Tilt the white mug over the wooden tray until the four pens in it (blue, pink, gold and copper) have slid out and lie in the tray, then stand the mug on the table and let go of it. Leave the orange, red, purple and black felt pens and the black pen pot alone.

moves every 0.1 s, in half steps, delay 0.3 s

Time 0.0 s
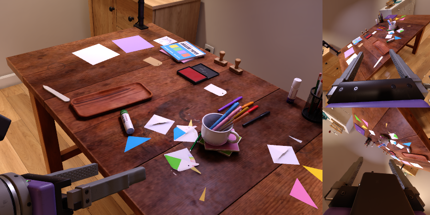C536 R487582324561540568422544545080e374523341 L375575454591538516507525403080e317517346

hold
R507504505494496497500
R519508512483488494493
R532514528472478491500
R543520547462472490492
R550526566455468487500
R554530582453466486491
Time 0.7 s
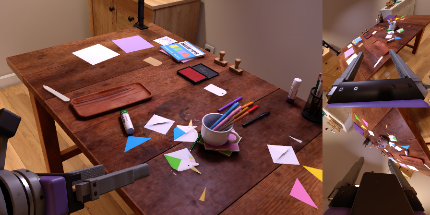C536 R490583326558544568421550536073e375522338 L375575454591538516507525403080e317517346

R555532595453466486500
R554530601454466485490
R551530604457468486500
R551530604460470486491
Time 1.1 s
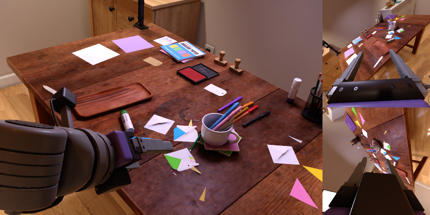C536 R501589342547561564422563498056e378517326 L375575454591538516507525403080e317517346

R549532604460470486500
R549534604460470486492
R547536605460470486500
R548536602460470486495
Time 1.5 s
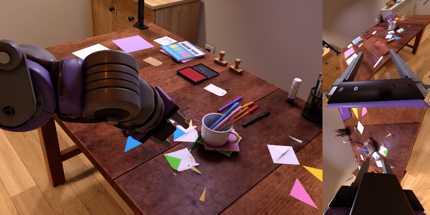C536 R513596364540575553434563460037e391513318 L375575454591538516507525403080e317517346

R547540600458470487500
R548542599457468486500
R550548594454466485500
R550552586453466483500
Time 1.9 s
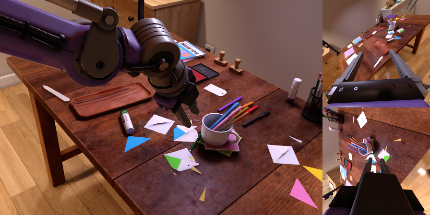C536 R523604386538585536453552428024e410513323 L375575454591538516507525403080e317517346

R546554571454466485500
R542552552460470486497
R533546534472480491500
R524540518488492495497
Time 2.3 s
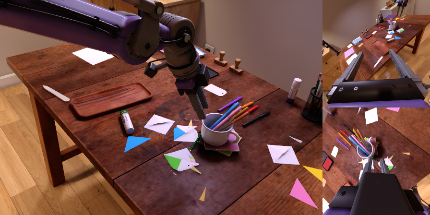C536 R534615406541590516479526406024e428520338 L375575454591538516507525403080e317517346

R514526508497498499500
R505510501
hold
R500500500
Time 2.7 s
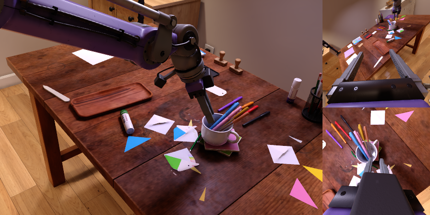C536 R540625413545589505492510401021e438529348 L375575454591538516507525403080e317517346

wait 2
R500502500
R507516500
R515534503
R524548505
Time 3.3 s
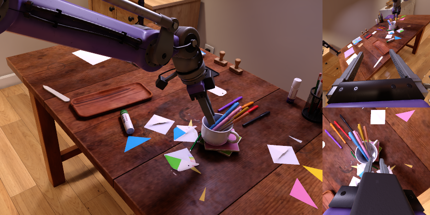C536 R541625413544589506492510401021e439530349 L375575454591538516507525403080e317517346

R525554504
R524550502
R520542502
R515530503
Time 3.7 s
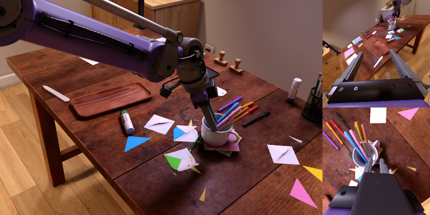C536 R544633413544589506492510401021e443534351 L375575454591538516507525403080e317517346

R510520501
R504510500
hold
hold
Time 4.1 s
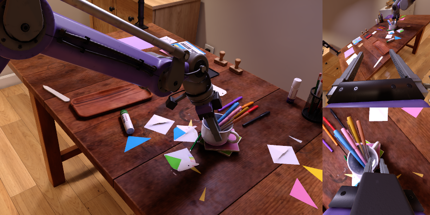C536 R548641414544589506492510401021e448540354 L375575454591538516507525403080e317517346

R500500500500500500479
hold
hold
hold
hold
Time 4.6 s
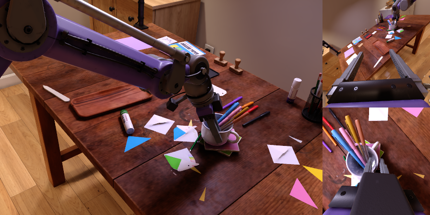C536 R548642414544589506492510401017e448541354 L375575454591538516507525403080e317517346

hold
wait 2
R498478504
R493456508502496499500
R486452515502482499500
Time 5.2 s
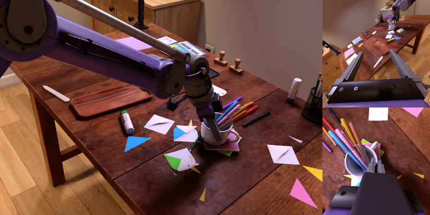C536 R548642414544590505492510401006e448541355 L375575454591538516507525403080e317517346

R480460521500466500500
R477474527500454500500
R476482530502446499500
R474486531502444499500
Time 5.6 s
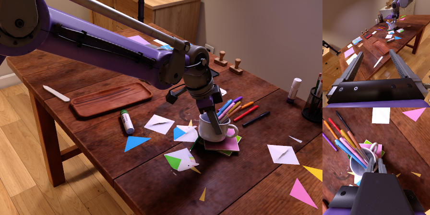C536 R547635416544589508497510401013e446537353 L375575454591538516507525403080e317517346

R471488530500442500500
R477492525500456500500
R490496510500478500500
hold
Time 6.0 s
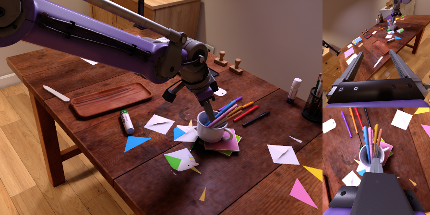C536 R542631422538589524534510407000e443534350 L375575454591538516507525403080e317517346

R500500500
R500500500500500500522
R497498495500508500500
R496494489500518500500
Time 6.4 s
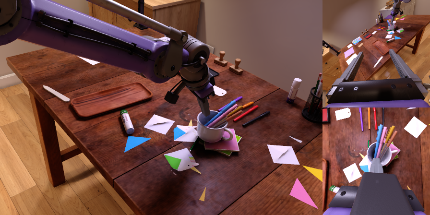C536 R539629425533589531553510416000e443533349 L375575454591538516507525403080e317517346

R495492487500528500500
R494492485500532500500
R495494484500534500500
R498496485500536500500
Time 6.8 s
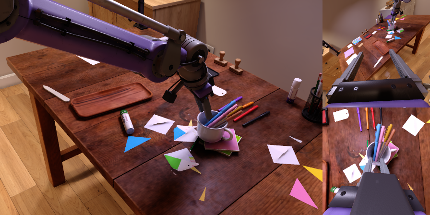C536 R538629424534589529547510412022e442532349 L375575454591538516507525403080e317517346

R497496488500536500500
R498498489500534500500
R499500491500534500500
R501504490500536500500
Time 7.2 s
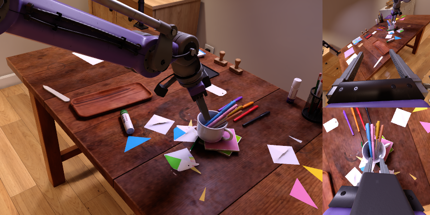C536 R537627420541589518520510403022e439530349 L375575454591538516507525403080e317517346

R502508492500534500500
R505514493500530500500
R513528495500520500500
R524546498
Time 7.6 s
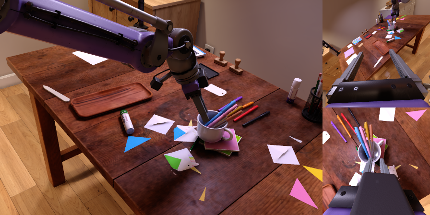C536 R537627418544589509498511401022e439531351 L375575454591538516507525403080e317517346

R528552500
R523546500
R516534500
R512522500
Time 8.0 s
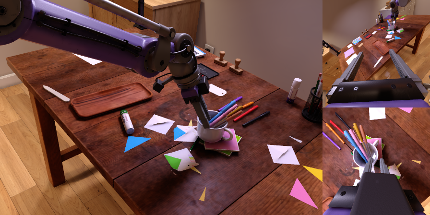C536 R540634417545589502483511402022e442536354 L375575454591538516507525403080e317517346

R505512501
hold
R500500500
R500500500500500500478
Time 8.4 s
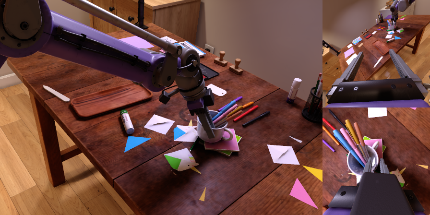C536 R544641417545589502483511402022e446540356 L375575454591538516507525403080e317517346

hold
hold
hold
hold
